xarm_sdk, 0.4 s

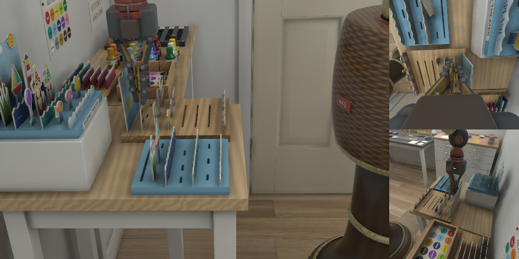R 681 0 895, -1 0 -100, 95 -31 -1, 2. Camera 808 943 1261, -22 -87 -43, -96 26 -4
arm.set_servo_cartesian([681.4, 0.0, 895.4, -179.6, 0.4, 71.8])
arm.set_gripper_position(12)

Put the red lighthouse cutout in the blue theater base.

arm.set_servo_cartesian([681.7, 0.5, 938.8, -179.6, 0.4, 71.8])
arm.set_gripper_position(0)
